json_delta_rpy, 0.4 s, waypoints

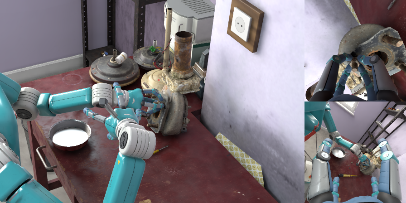R 371 -269 377, 16 94 -29, 96 -23 -19, 126, tips 0 -73 123, 72 0 123, 0 72 123, -72 0 123. L 666 -27 139, 92 -22 -31, -37 -28 -89, 20, tips 0 16 123, 18 0 124, 0 -17 124, -15 0 123. Camera -99 -1242 1227, 41 68 -60, 87 -49 5

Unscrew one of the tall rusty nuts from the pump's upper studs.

{"right": {"position": {"x": 0.7, "y": 0.5, "z": -0.1}}, "left": {"position": {"x": 0.4, "y": -0.7, "z": 0.8}, "rotation": {"roll": 44.9, "pitch": -4.3, "yaw": -17.7}, "grip": 0.28, "thumb": {"thumb_x": 0.0, "thumb_y": 8.1, "thumb_z": -0.2}, "index": {"index_x": 7.7, "index_y": 0.0, "index_z": -0.8}, "middle": {"middle_x": 0.0, "middle_y": -7.9, "middle_z": -0.3}, "ring": {"ring_x": -8.5, "ring_y": 0.0, "ring_z": 0.0}}}
